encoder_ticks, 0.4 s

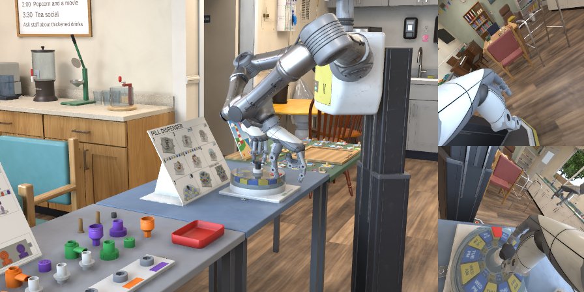R joints 58 67 -94 121 -80 36 116, 326 -149 133, -1 0 -100, -36 93 0, 27, tips 14 20 134, 21 78 136, 7 48 68, -11 47 61. L joints 77 82 -107 119 -85 88 19, 326 399 203, -1 0 -100, 87 -50 -1, 35, tips 13 -15 134, 16 -86 135, 7 -47 80, -11 -43 71. Torso joints 822. Base. Camera 659 1919 600, -8 -98 -20, -100 8 0
2705,2806,977,3420,1136,2457,3370,27,14,20,134,21,78,136,7,48,68,-11,47,61,2924,2982,829,3405,1079,3054,2264,35,13,-15,134,16,-86,135,7,-47,80,-11,-43,71,822,0,0,2048

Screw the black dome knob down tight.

2765,2886,994,3495,1197,2493,3373,37,13,14,134,17,87,136,6,48,79,-11,45,70,2925,2983,829,3407,1079,3055,2265,35,13,-15,134,16,-86,135,7,-48,79,-11,-43,71,821,0,0,2048
